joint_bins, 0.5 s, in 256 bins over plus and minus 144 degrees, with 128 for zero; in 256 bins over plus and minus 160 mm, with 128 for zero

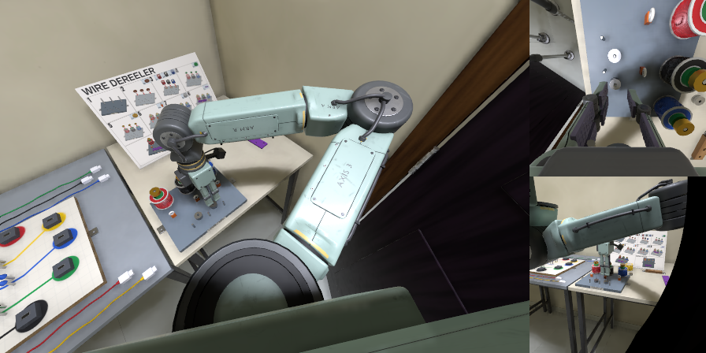R joints 51 105 -82 136 -74 84 142, 535 110 864, 0 0 -100, 84 55 0, 32. Torso joints 617. Base. Head -10 54. Camera 228 -12 1337, 58 -10 -81, -17 -99 0

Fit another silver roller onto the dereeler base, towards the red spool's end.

121 130 129 109 130 133 117 78 128 128 128 128 128 128
